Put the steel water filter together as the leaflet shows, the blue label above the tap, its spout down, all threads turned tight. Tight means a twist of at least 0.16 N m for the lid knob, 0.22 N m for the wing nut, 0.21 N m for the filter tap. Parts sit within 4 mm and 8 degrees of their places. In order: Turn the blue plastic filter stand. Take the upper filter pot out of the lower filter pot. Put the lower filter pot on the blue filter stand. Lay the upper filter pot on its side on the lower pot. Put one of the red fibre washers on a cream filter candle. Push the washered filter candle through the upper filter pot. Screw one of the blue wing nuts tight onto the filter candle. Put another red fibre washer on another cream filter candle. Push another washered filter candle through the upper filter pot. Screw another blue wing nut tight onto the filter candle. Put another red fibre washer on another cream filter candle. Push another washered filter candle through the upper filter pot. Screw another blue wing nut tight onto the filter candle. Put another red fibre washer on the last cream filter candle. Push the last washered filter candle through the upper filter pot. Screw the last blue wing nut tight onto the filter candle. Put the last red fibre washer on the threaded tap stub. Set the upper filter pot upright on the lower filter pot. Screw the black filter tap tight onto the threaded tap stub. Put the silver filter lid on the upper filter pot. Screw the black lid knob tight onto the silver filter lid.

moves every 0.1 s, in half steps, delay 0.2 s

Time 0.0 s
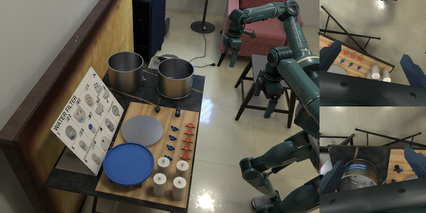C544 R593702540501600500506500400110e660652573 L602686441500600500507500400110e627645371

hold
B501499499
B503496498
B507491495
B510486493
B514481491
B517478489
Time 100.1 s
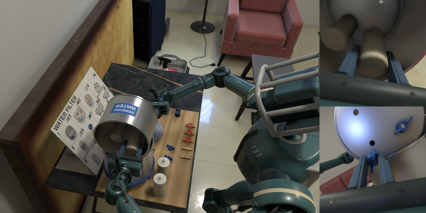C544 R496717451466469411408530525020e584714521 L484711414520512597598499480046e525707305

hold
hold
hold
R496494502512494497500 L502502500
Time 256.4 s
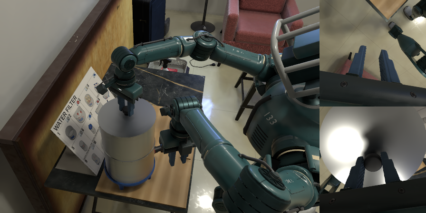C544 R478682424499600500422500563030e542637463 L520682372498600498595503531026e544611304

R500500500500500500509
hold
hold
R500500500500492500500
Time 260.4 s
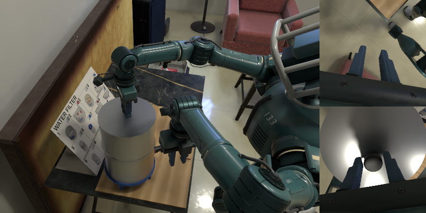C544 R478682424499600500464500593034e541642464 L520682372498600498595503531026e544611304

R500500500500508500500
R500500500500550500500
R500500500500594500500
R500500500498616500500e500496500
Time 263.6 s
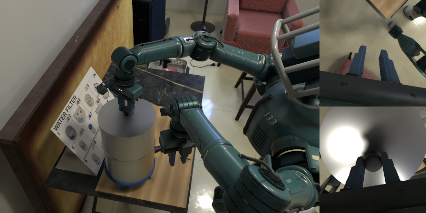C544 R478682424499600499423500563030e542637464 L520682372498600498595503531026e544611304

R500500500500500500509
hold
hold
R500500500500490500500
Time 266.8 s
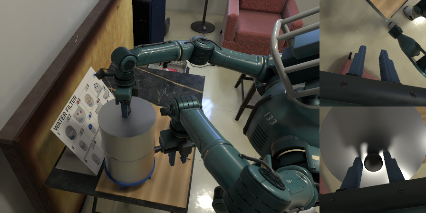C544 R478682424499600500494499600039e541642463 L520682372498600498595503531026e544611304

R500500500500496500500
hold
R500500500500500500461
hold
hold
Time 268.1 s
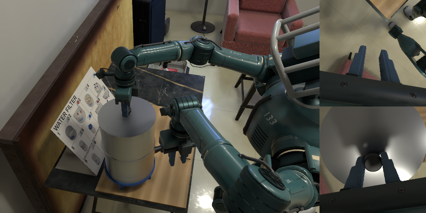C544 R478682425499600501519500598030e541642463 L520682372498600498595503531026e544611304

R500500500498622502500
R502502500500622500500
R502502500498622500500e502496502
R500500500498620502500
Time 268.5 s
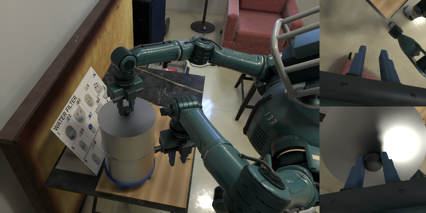C544 R478682425500600501588500548030e541641463 L520682372498600498595503531026e544611304

R500500500500622502500
R500500500500622500500e502496502
R500500498500620500500
R500500500500622502500
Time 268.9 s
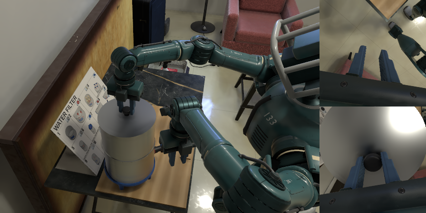C544 R479682425500600501592500461030e541641463 L520682372498600497595503531026e544611304

R500500498498620500500e502498502
R500500500498622500500
R500500498500622500500
R500500500498622500500e500494502
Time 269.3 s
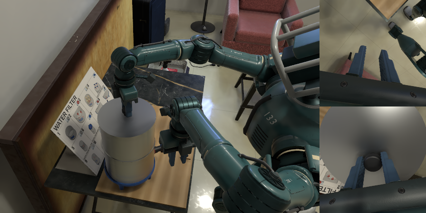C544 R479682424501600500528500404030e541640463 L520682372498600497595503531026e544611304

R500500498498622500500
R500500498498622500500
R498500498498620500500e502494500
R498500500498620502500
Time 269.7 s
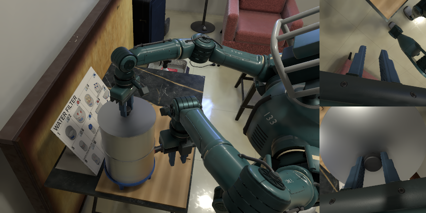C544 R479682424501600500443500418030e542640463 L520682372498600498595503531026e544611304

R498500500498622502500
R498502500498622500500e502494502
R498502500498622500500
R498500500500614500500
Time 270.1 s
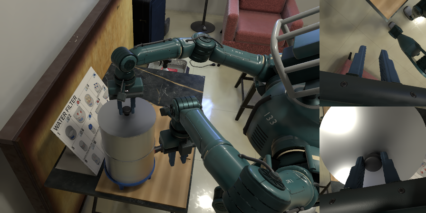C544 R479682424500600499400500492030e542639464 L520682372498600498595503531026e544611304

R500500500500572500500
hold
hold
hold
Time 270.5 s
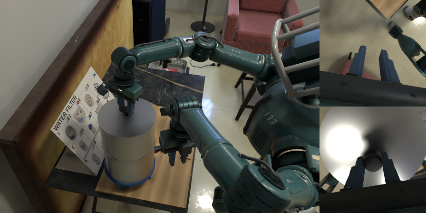C544 R478682424499600499421500562030e542638464 L519682372498600498595503531026e544611304

R500500500500500500510
R500500500500500500509
hold
hold
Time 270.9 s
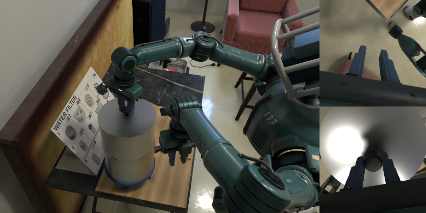C544 R478682424499600499422500563034e542638464 L520682372498600498595503531026e544611304

R500500500500474500500
R500500500500426500500e500498498
R500500500502392500500
R502500500502380502500
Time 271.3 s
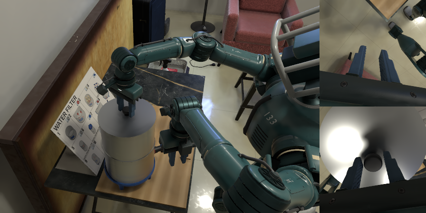C544 R478682424499600499418500557039e542638464 L520682372498600498595503531026e544611304

R502500500500378500500
R500500502500378500500e500504500
R500502500502380500500
R502500500502380500500
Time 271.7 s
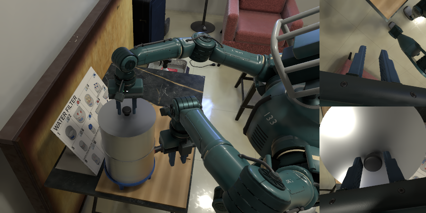C544 R479682424500600499402500478039e542639464 L520682372498600498595503531026e544611304

R502500500500380500500
R500500502500378500500e500500500
R500500502502378500500
R500498500502378500500
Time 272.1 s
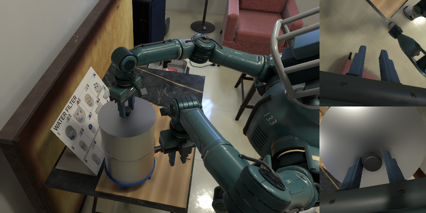C544 R479682424500600499455500411039e541640464 L520682372498600498595503531026e544611304

R500500500502378500500
R500500502500380500500e498500500
R500502502500380500500
R498500502502378500500
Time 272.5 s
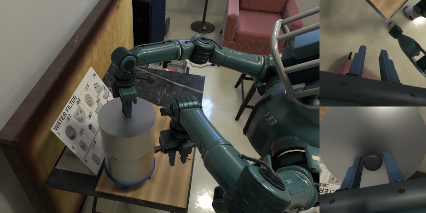C544 R479682424500600500541500409039e541641463 L520682372498600498595503531026e544611304

R498502500502378500500e502498498
R498500498500380500500
R500498500500380500500
R500500500502378500500
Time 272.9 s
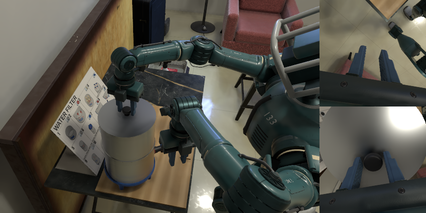C544 R478683425500600501597500475039e541641463 L520682372498600498595503531026e544611304

R498500500502378502500
R498500498500380502500e498500502
R500500500500380500500
R500500500502378500500
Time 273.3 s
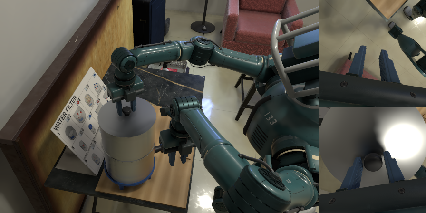C544 R478683425499600501581500559039e541642464 L520682372498600498595503531026e544611304

R500500498502378500500e500500500
R498500498500380500500
R500500500500406500500
R500502500500452500500
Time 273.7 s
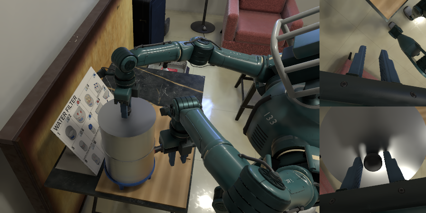C544 R478683424499600500505500600039e541642464 L519682372498600498595503531026e544611304

R500500500
hold
R500500500500500500500
R500500500
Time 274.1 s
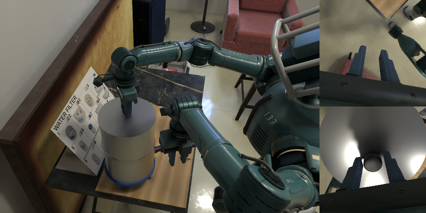C544 R478683424499600500463500593039e541643464 L520682372498600498595503531026e544611304

hold
R500500500500500500461
hold
hold
hold
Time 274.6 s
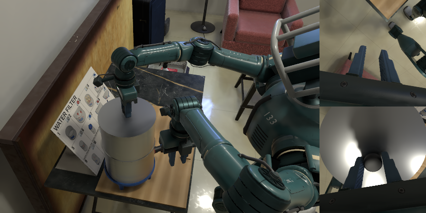C544 R478683424499600500463500593031e541643464 L520682372498600498595503531026e544611304

R500500500500526500500 L489500509510500503497
R500500500500574500500e502496500 L470498528525502508500
R500500500500610500500 L457496541535502511496
R500500500498620500500 L454494547539502511500
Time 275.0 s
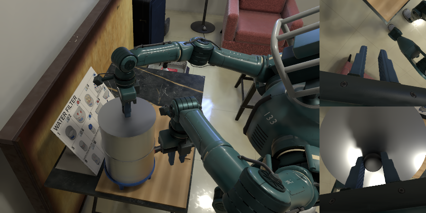C544 R478683424499600500476500597030e541643464 L518682374496600502595503531023e544611303

R500500502498622500500e502494500 L454494547541500509496
R500500502498620500500 L454494545541500511500
R500500500498622500500 L452492544539500511497
R502500500498620500500 L454492545539502511500
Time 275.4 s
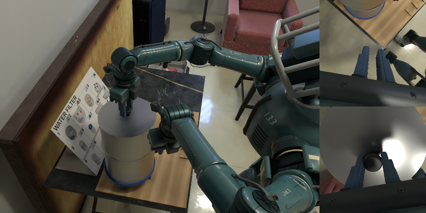C544 R478683425499600501559500580030e541642464 L508681383488595531595502531015e542618298

R502500500498620500500e500494502 L454492545541502511497
R500500500500622500500 L452490542541500511500
R500500500500622500500 L454488543541500511500
R502500500500622500500 L454488543541500511500
